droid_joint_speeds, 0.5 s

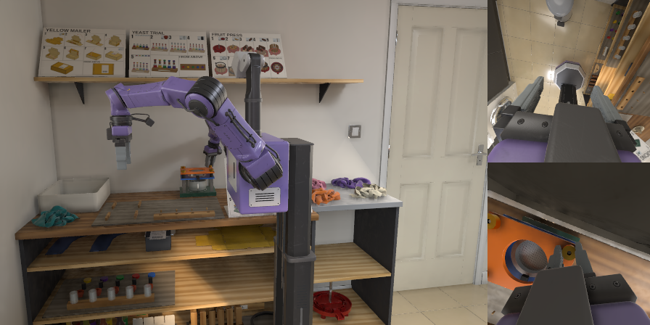R joints 150 58 -85 54 61 -64 -30, 140 -888 1013, 17 -29 -94, -85 -52 1, 26. L joints 145 19 51 84 -5 -104 77, 499 98 1207, 0 0 -100, 0 -100 0, 94. Torso joints 780. Base. Camera 323 1322 1417, -17 -97 -17, -98 18 0

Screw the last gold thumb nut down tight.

[-0.29, -0.11, 0.08, 0.09, -0.04, 0.13, 0.73, 0.78, 0.00, 0.00, 0.00, 0.00, 0.00, 0.00, 0.00, 0.00, 0.000, 0.000, 0.000, 0.000]
